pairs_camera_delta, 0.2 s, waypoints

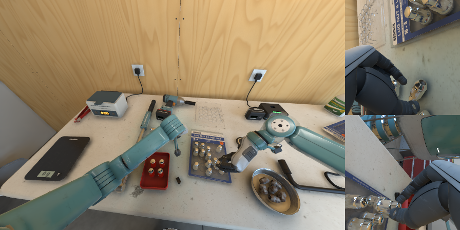R 186 185 447, -45 42 79, -58 53 -61, 2, tips 15 35 124, 15 61 125, 6 45 63. L 8 110 603, -42 44 79, -78 28 -56, 20, tips 15 -22 124, 15 -71 126, 6 -44 74. Base. Head 6 43. Camera 534, 0 -73 -68

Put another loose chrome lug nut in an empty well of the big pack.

R: position x=+0 y=+17 z=+16 rotation rx=+0.0 ry=+1.4 rz=+0.7 grip=-2 thumb thumb_x=+2 thumb_y=+16 thumb_z=-6 index index_x=+3 index_y=-16 index_z=-6 middle middle_x=+0 middle_y=+0 middle_z=+0 | L: position x=+0 y=+12 z=+13 rotation rx=+0.5 ry=-0.3 rz=+0.4 grip=-2 thumb thumb_x=+0 thumb_y=-2 thumb_z=+0 index index_x=+0 index_y=+3 index_z=+0 middle middle_x=+0 middle_y=+0 middle_z=+0 | base forward=+0 left=+0 turn_left=+0.0
